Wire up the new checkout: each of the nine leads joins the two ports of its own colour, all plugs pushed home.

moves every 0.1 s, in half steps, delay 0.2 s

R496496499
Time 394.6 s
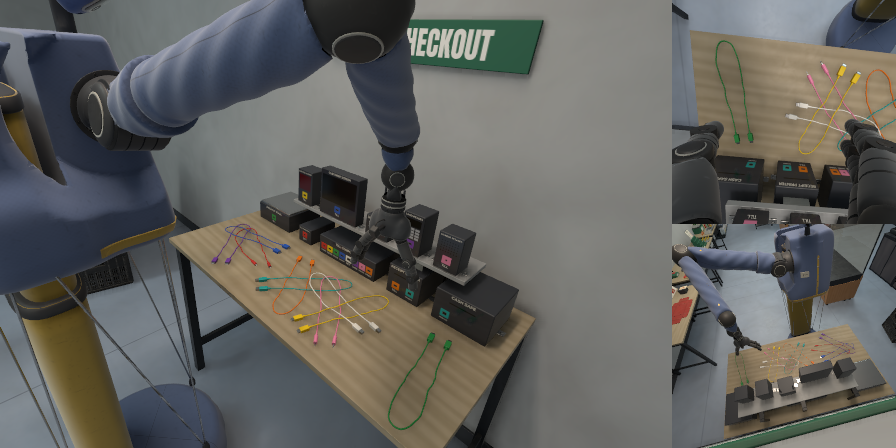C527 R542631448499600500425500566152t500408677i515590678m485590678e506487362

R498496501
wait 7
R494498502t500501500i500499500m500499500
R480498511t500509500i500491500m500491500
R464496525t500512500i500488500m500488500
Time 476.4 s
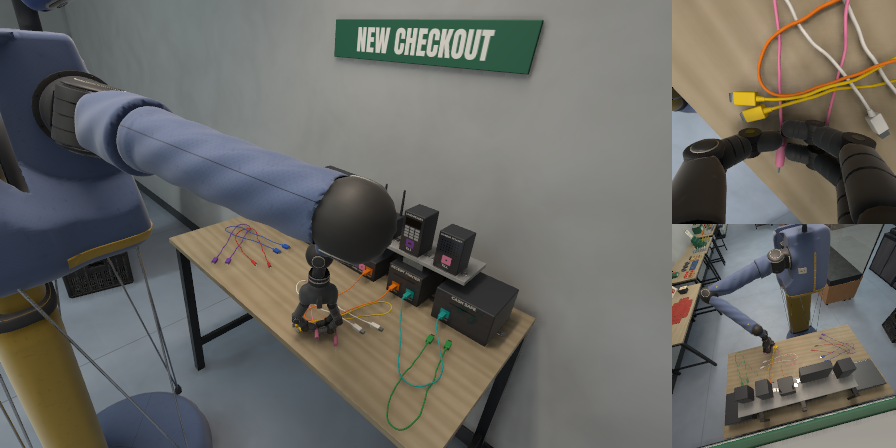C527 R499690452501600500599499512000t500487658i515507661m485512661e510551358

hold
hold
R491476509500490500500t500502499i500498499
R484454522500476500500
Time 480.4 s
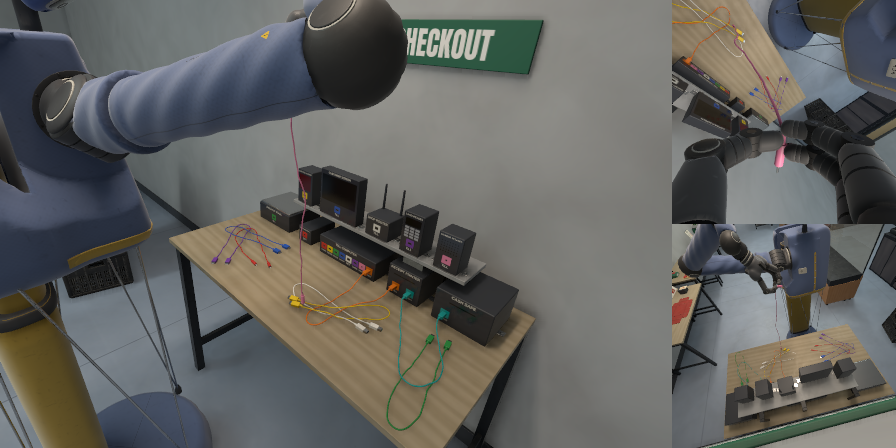C527 R473521491461584538409469474000t500488659i515505660m485511660e505498361

R494488500508482491500t500505497i500496498
Rt500504498m500496498
Rt500503499i500498499m500497499
Rt500502499
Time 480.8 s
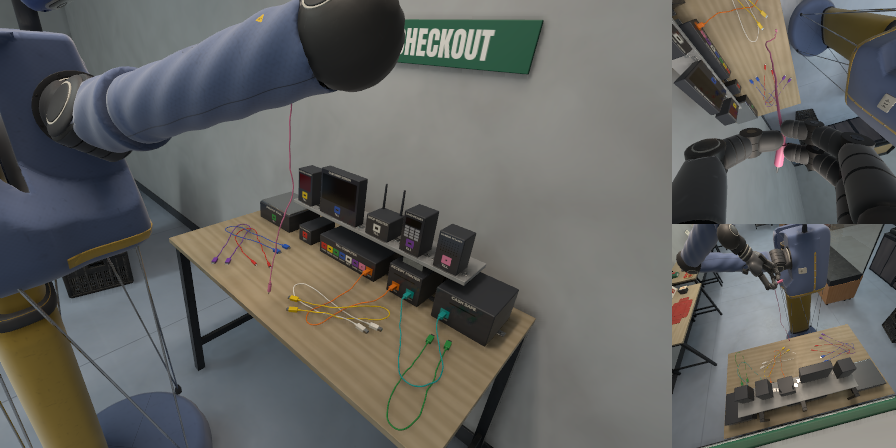C527 R473517491461584537414481453000t500488659i515505660m485511660e504496361

hold
hold
R492498503
hold
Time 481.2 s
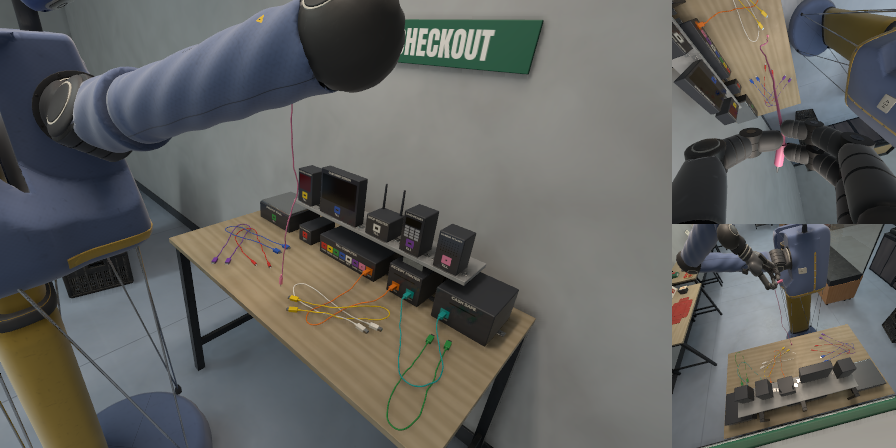C527 R473518491461584537414481453000t500487659i515505661m485511661e504496361

hold
hold
hold
hold
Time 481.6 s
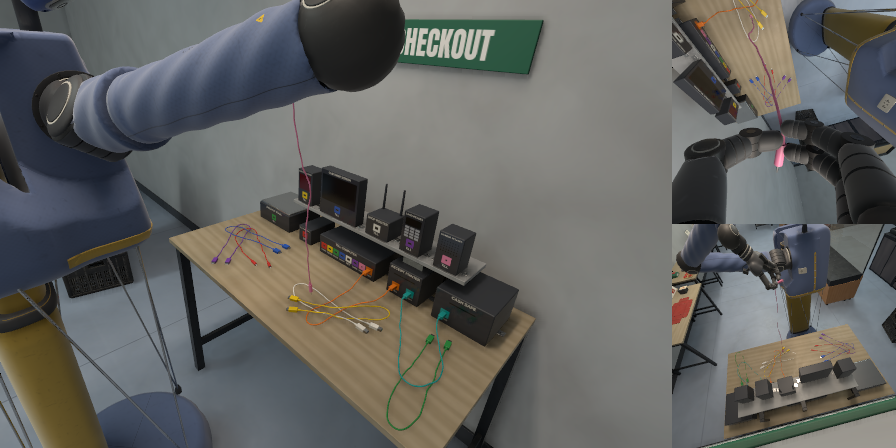C527 R473518491461584537414481453000t500487659i515505661m485511660e504496361

R482496521496498501500e499482509
R466496543492496503500e499454528
R451496563488496502500e503438552
R443498576485498501500t500503498e509440571
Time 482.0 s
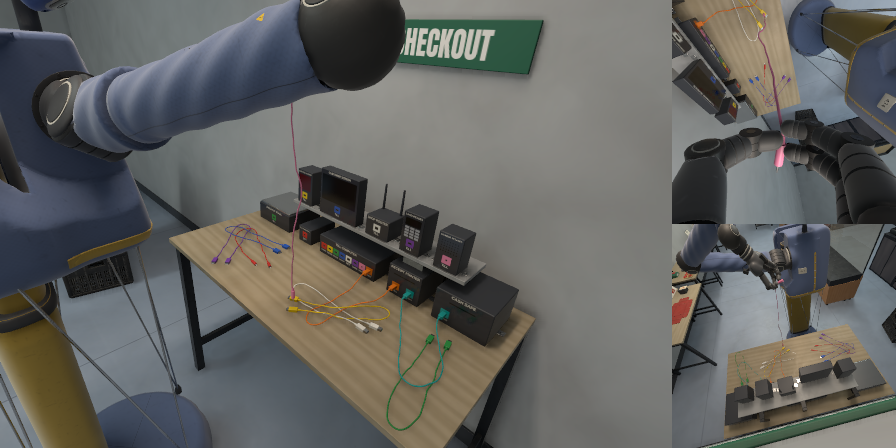C527 R471517494460585535414480453000t500487659i515505661m485511660e504490365

R431504591489498497500t500504498i500497498e509442583
R422512602494500496500m500496498e511450589
R424536599i500496498e515474583
R434562585t500505497e521500569
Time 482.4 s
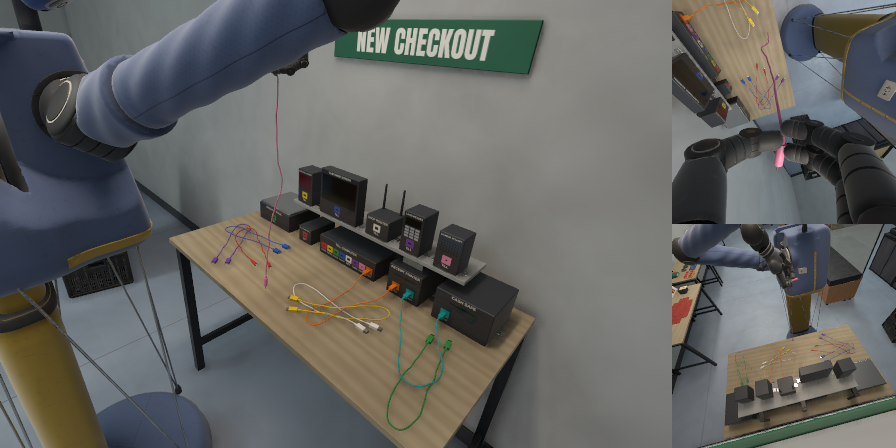C527 R458519512461588526415476453000t500488659i515505661m485511660e505474385

R467590545m500495498
R501608502
R536606456502500499500e522576446
R557590426e508576417
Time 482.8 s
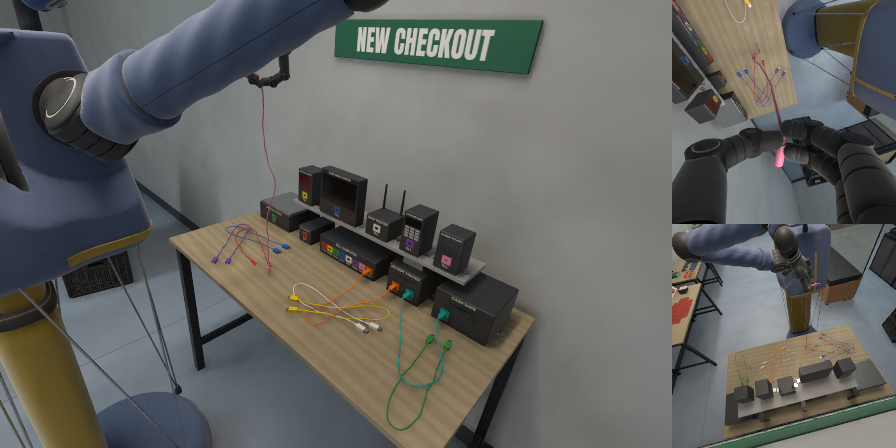C527 R448535526462589525415476453000t500488659i515505661m485510660e510478395

R566574413t500506497i500496497e502582404
R568568412499502498500e496580406
R566560419499510496500e489580405
R561556425501518496500e483590406
